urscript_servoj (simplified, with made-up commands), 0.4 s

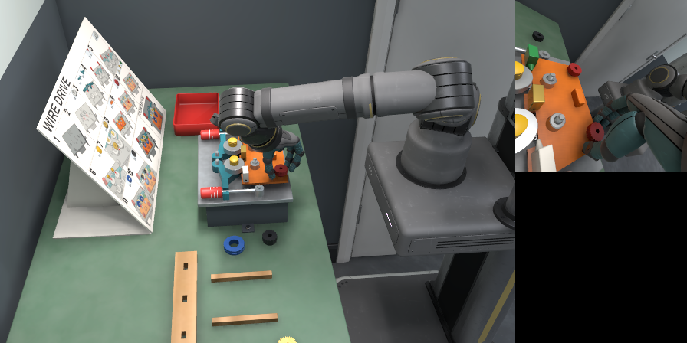R joints 114 -52 107 89 24 103 134, 400 73 924, 0 0 -100, -83 -56 0, 31, tips 13 18 105, 20 61 105, 6 61 106. Torso joints 485. Base. Camera 507 832 1583, -6 -75 -66, -100 8 0
servoj([1.9853, -0.9022, 1.8760, 1.5537, 0.4145, 1.8043, 2.3390])
rq_move(158)
set_thumb([0.013, 0.018, 0.105])
set_index([0.020, 0.061, 0.105])
set_middle([0.006, 0.061, 0.106])
set_torso([0.485])
set_base([0.000, 0.000, 0.0000])

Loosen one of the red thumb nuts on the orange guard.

servoj([1.9846, -0.9013, 1.8752, 1.5543, 0.4143, 1.8031, 2.3374])
rq_move(203)
set_thumb([0.013, 0.024, 0.105])
set_index([0.020, 0.054, 0.105])
set_middle([0.006, 0.054, 0.106])
set_base([0.000, 0.000, 0.0002])
